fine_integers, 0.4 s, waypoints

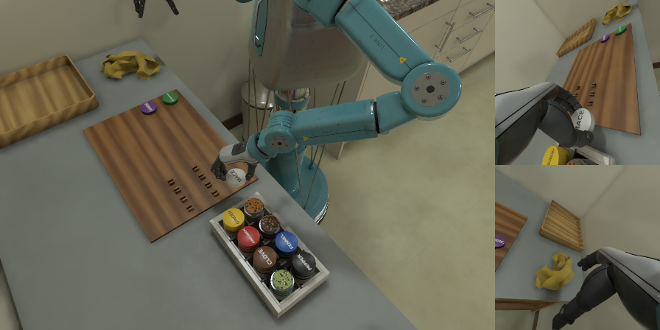R 429 -228 209, 0 0 -100, 100 0 0, 96, tips 15 -12 123, 21 106 124, 4 106 125. L 230 390 99, 0 -1 -100, -96 27 0, 44, tips 15 -16 124, 21 -75 125, 4 -76 125. Base. Camera 266 938 841, -7 -61 -79, -99 12 0
42879,-22796,20905,-22199,-22213,-1,9600,1503,-1200,12308,2122,10561,12426,404,10631,12533,23019,39028,9883,18999,-25000,101,4443,1530,-1636,12436,2142,-7534,12517,394,-7625,12531,0,0,0

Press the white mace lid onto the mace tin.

42863,-22803,20949,-22216,-22214,6,9600,1500,-1198,12308,2123,10560,12426,403,10630,12534,19501,46506,9949,18992,-25018,20,2943,1641,-3484,12121,2094,-6252,12309,426,-6834,12303,6,-3,0
